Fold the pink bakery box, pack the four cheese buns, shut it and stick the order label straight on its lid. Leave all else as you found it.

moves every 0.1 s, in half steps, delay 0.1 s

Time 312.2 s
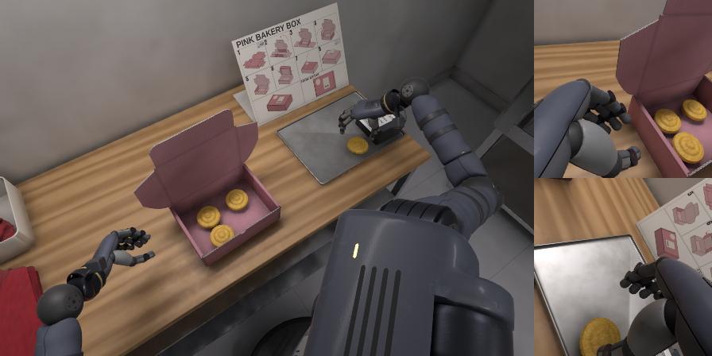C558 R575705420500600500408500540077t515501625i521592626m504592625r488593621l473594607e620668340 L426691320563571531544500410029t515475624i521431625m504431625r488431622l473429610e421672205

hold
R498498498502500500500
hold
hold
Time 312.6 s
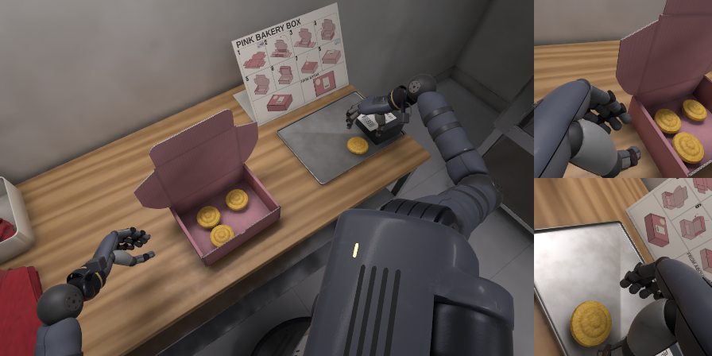C558 R576705422500600500409500542077t515501625i521592626m504592625r488593621l473594607e620668339 L426691320563571531544500410029t515475624i521431625m504431625r488431622l473429610e421672205

R498532500t500497500i500504500m500504500r500503500l500503499
R498562498
R500570498i500503500m500503500r500503500
R498562498
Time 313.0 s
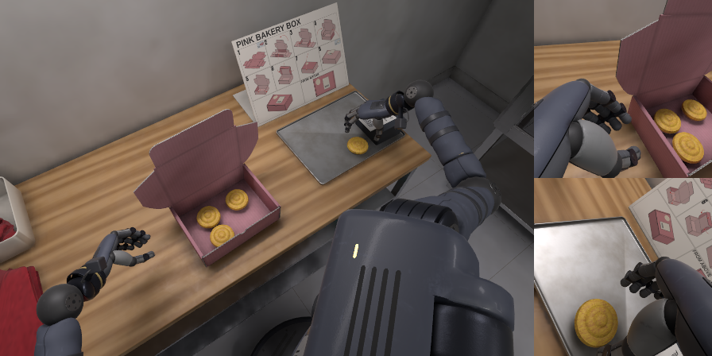C558 R576713421500600500409500542083t515498625i521596626m504596625r488596621l473596606e618672338 L426691320563571531544500410029t515475624i521431625m504431625r488431622l473429610e421672205

R498550498
R500538498
R500532500
R500530500
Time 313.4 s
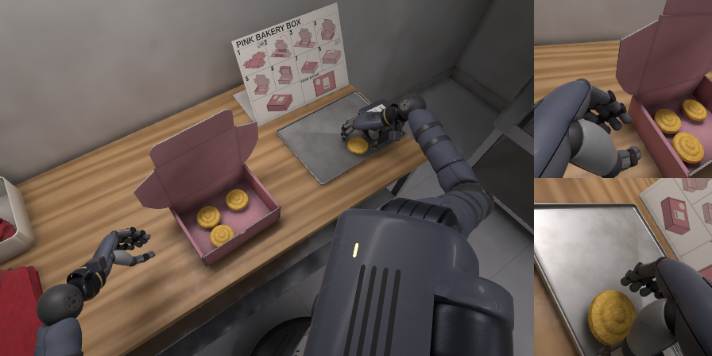C558 R576724421500600500409500542084t515498625i521596626m504596625r488596622l473596606e616675337 L426691320563571531544500410029t515475624i521431625m504431625r488431622l473429610e421672205

R500518500
hold
hold
hold
R500500500t500507500i500493500m500491500r500491500l500493503
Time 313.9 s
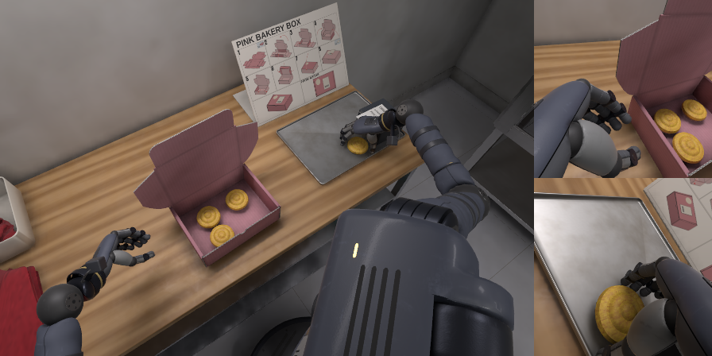C558 R576727421500600500409500542084t515498625i521596626m504596625r488596622l473596606e616676337 L426691320563571531544500410029t515475624i521431625m504431625r488431622l473429610e421672205

Rt500511500i500489500m500488500r500488500l500489503
Ri500490500m500488500r500488500l500489502
Rt500509500i500491500m500495500r500495500l500495500
Rt500503500i500496500m500496500r500496500l500497500
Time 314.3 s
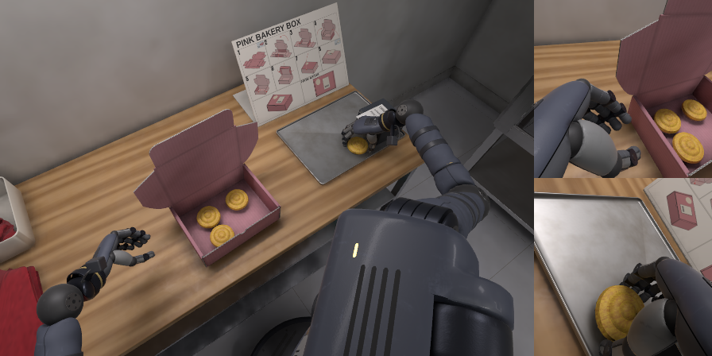C558 R576727421500600500409500542061t515508625i521585626m504584625r488584622l473585609e616676337 L426691320563571531544500410029t515475624i521431625m504431625r488431622l473429610e421672205

Rt500503500i500496500
Rt500503500
Rt500500499i500499500m499500500r500495500l500496500
Rt500501500l500496500
Ri500499500m500499500r500495500l500496500
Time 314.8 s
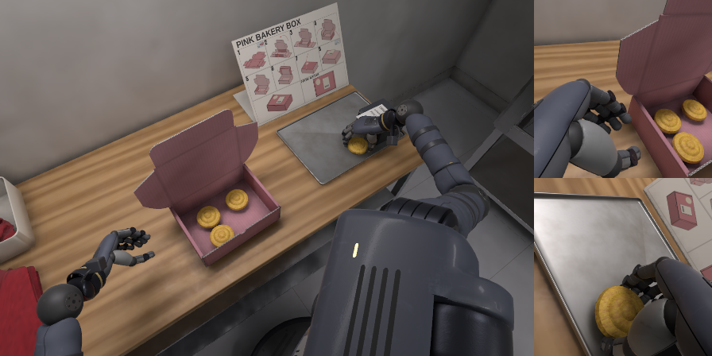C558 R576727421500600500409500542058t515510624i521582626m503582625r488579622l473580609e616676337 L426691320563571531544500410029t515475624i521431625m504431625r488431622l473429610e421672205

hold
hold
R494478496
R488454490
R480432485500498500500e520476499
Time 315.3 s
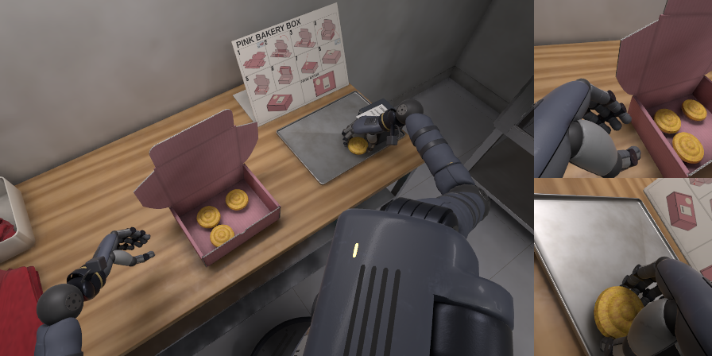C558 R575724421500600500409500542057t515510625i521582626m504582625r488576622l473579609e617675337 L426691320563571531544500410029t515475624i521431625m504431625r488431622l473429610e421672205

R475420481500494500500
R467418475500490500500
R459426467498488500500
R441452456498480500500
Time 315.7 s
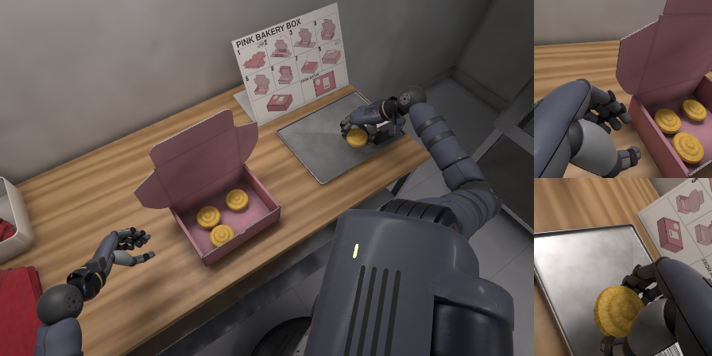C558 R569707416500600501407500537057t515510625i521581626m504581625r488576622l473579609e620670337 L426691320563571531544500410029t515475624i521431625m504431625r488431622l473429610e421672205

R426478446500470500500
R418492440500466500500
R418494438498466500500
R418494438498468502500e493490518
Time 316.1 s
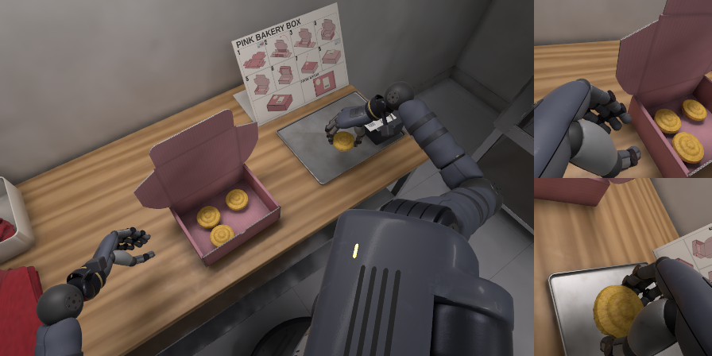C558 R553702404501600501401500516056t515510625i521581626m504581625r488576622l473579609e619670339 L426691320563571531544500410029t515475624i521431625m504431625r488431622l473429610e421672205

R418494438500468502500
R416494438500466502500
R416496440500466500500
R416496440500468500500
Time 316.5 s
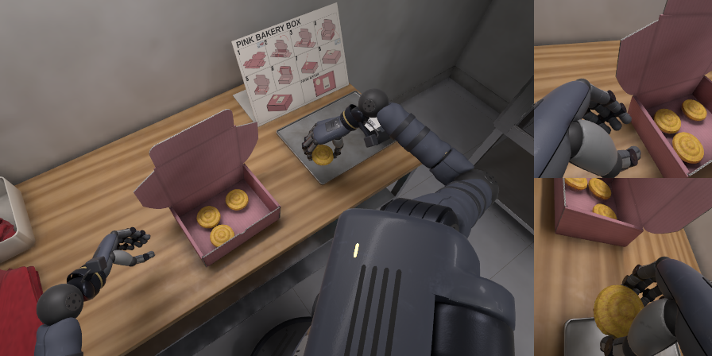C558 R535701390500600500400500491056t515510625i521581626m504581625r488576622l473579609e616666346 L426691320563571531544500410029t515475624i521431625m504431625r488431622l473429610e421672205

R416494438500468502500
R416494438498468502500e466466557
R416498440498470502500
R418504444500474502500
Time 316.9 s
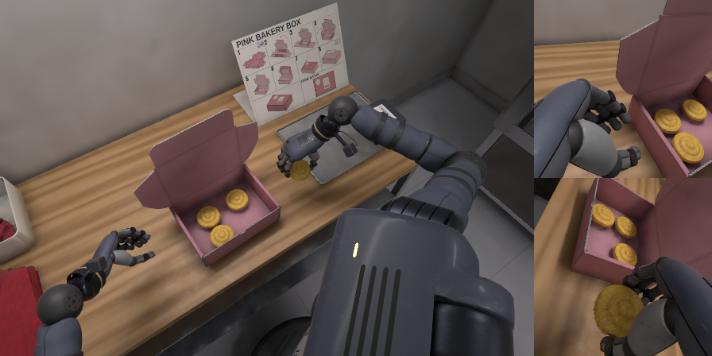C558 R517700377501600500405501468056t515510625i521581626m504581625r488576622l473579609e609659358 L426691320563571531544500410029t515475624i521431625m504431625r488431622l473429610e421672205

R418506446500476502500
R415510448500478502500
R411514447500480502500
R410514445500480502500
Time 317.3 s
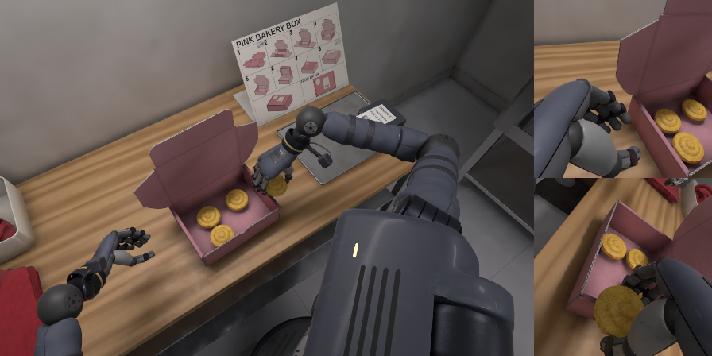C558 R499703365501600500413501451056t515510625i521581626m504581625r488576622l473579609e592667365 L426691320563571531544500410029t515475624i521431625m504431625r488431622l473429610e421672205

R413512447500482502500
R445508464500488502500
R480502485
hold
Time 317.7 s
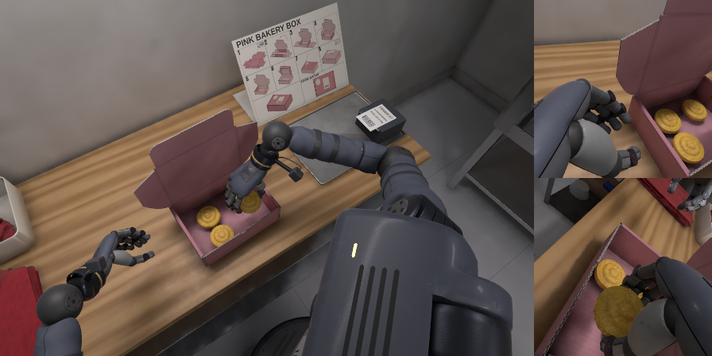C558 R485705356500600500419500442056t515510625i521581626m504581625r488576622l473579609e579675365 L425691320563571531544500410029t515475624i521431625m504431625r488431622l473429610e421672205

hold
hold
hold
R502530498
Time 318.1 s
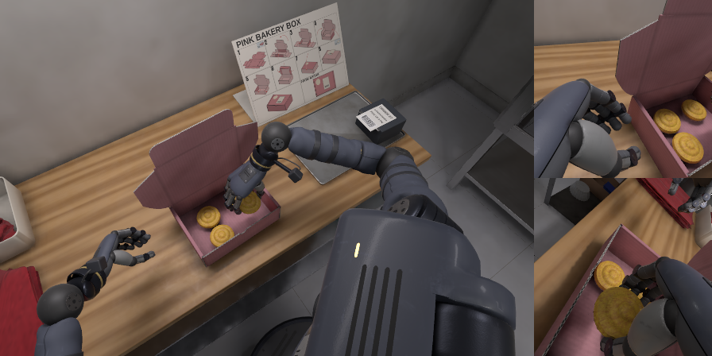C558 R485705356500600500419500442056t515510625i521581626m504581625r488576622l473579609e579675365 L426691320563571531544500410029t515475624i521431625m504431625r488431622l473429610e421672205

R506558494
R506568492
R504562492
R502552494
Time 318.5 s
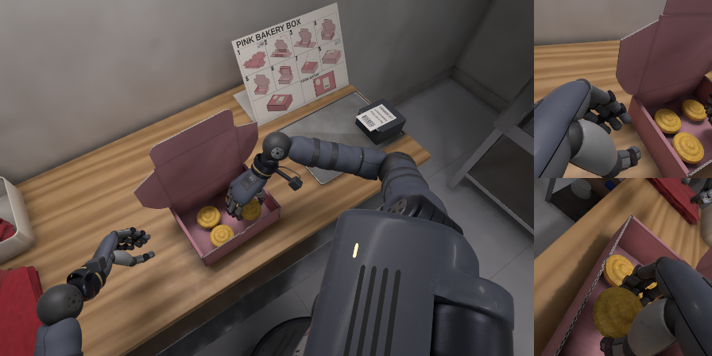C558 R486716355500600500418500442056t515510625i521581626m504581625r488576622l473579609e581679361 L426691320563571531544500410029t515475624i521431625m504431625r488431622l473429610e421672205

R502540498
R500534500
R502532500
R500518500
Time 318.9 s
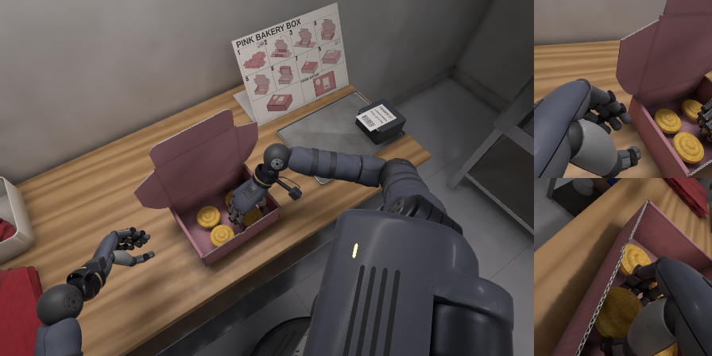C558 R486724354500600500418500442056t515510625i521581626m504581625r488576622l473579609e582680360 L426691320563571531544500410029t515475624i521431625m504431625r488431622l473429610e421672205

R500506500
hold
Rt500501500
L498498494500502502500
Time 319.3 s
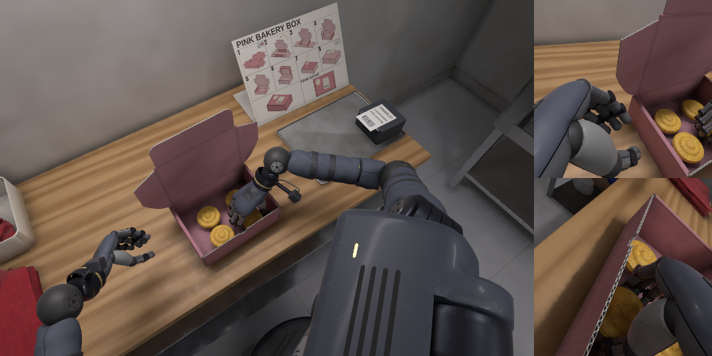C558 R486727354499600500418500442056t515510625i521581626m504581625r488576622l473579609e582681359 L426691320563571531544500410029t515475624i521431625m504431625r488431622l473429610e421672205

Rt500499500i500502500m500502500r500504500l499503500 L491490464497504518500
Rt500494500i500507500m500507500r500511500l500507500 L484482432495506534500
Rt500491500i500510500m500511500r500515500l500514498 L481478413493508540500e486452426
Ri500509500r500513500l500510499 L481478411493510542500
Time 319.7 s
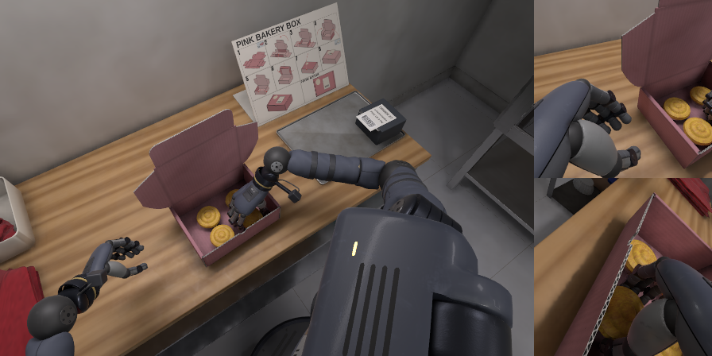C558 R486727354500600500418500442067t515506625i521587626m504588625r488586622l473586609e582681359 L422689307549583526540506408029t515475624i521431625m504431625r488431622l473429610e419666194

Rl500506499 L480478415493510542500
R500496500 L482480415493510542500
R500476500l500502499 L482480415493510542500
R500452500e498492508 L483482413493510540500
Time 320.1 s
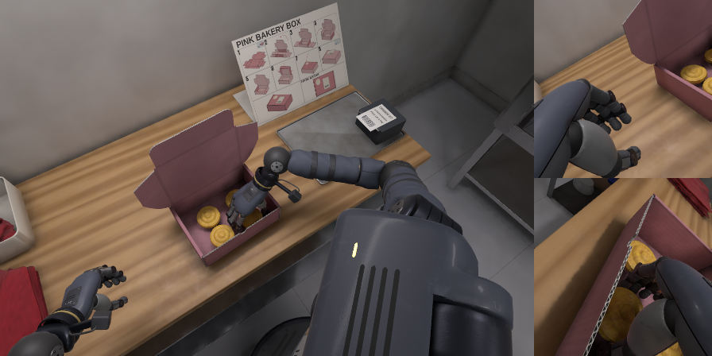C558 R486726354500600500418500442076t515501625i521592626m504592625r488593622l473592608e582681359 L418685291525595520531511406029t515475624i521431625m504431625r488431622l473429610e419659182

R498430504 L481482413493508540500
R498418506 L482482419493508538500
R506412508500504498500 L489490452495506524500
R520412513498512498500 L496496484
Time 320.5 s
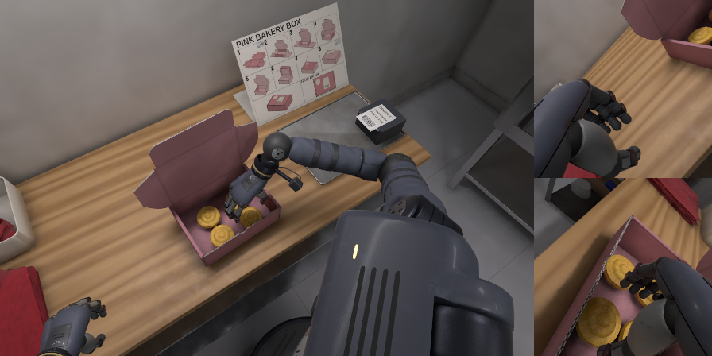C558 R486708355500600501418500443076t515501625i521592626m504592625r488593622l473591608e581676364 L413681272497599514522515403029t515475624i521431625m504431625r488431622l473429610e425646163

R540426517498522500500 L500500500
R550440517498532504500
R518442511498542508500
R472438505498548512500
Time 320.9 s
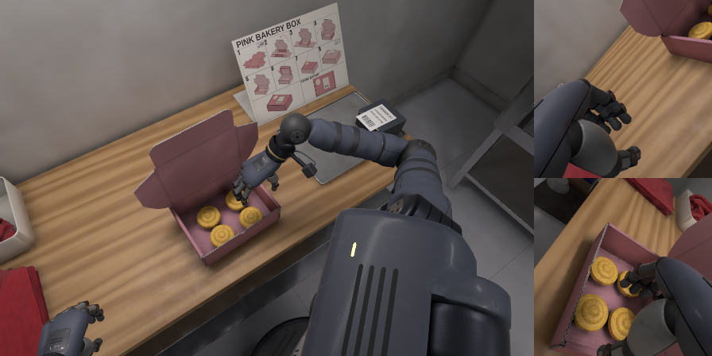C558 R493693359497600499407497463077t515501625i521592626m504592625r488593622l473591608e592667365 L413681272497599514521514403029t515475624i521431625m504431625r488431622l473429610e425646163

R434436504496552516500
R424440504496550516500
R450462503498532512500
hold
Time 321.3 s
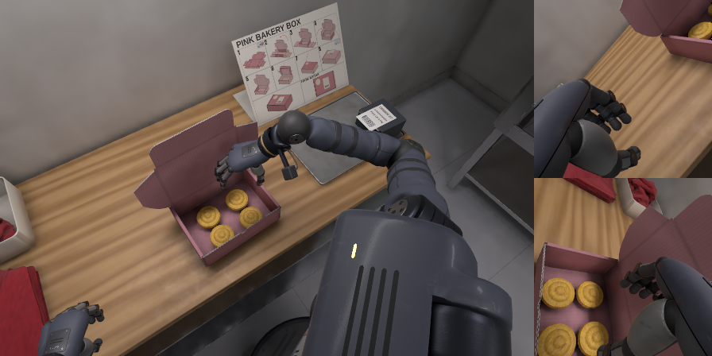C558 R480682359486599500401486495077t515501625i521593626m504593625r488593622l473591608e583670367 L412682272497599514521514403029t515475624i521431625m504431625r488431622l473429610e425646163

R502498500
hold
hold
hold
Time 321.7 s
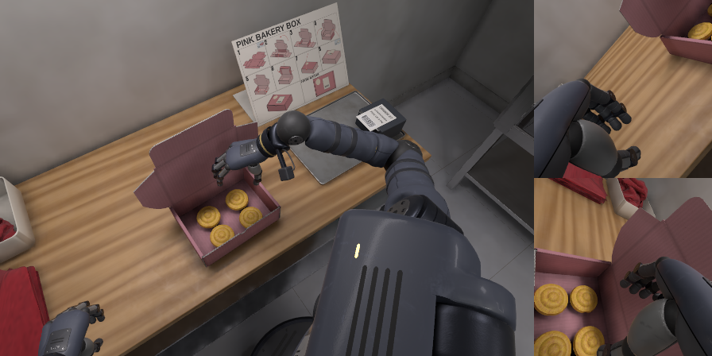C558 R480681359486599500401486496077t515501625i521593626m504593625r488593622l473591608e583670367 L413681272497599514521514403029t515475624i521431625m504431625r488431622l473429610e425646163

R498502500
L498500500
R500502500
hold
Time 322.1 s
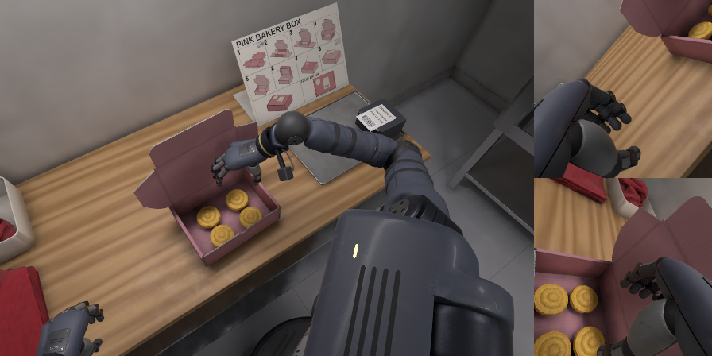C558 R480682359486599500401486496077t515501625i521593626m504593625r488593622l473591608e582671367 L412681272497599514521514403029t515475624i521431625m504431625r488431622l473429610e425646163

hold
hold
B496500495
B486500481
R504498500 B474501462
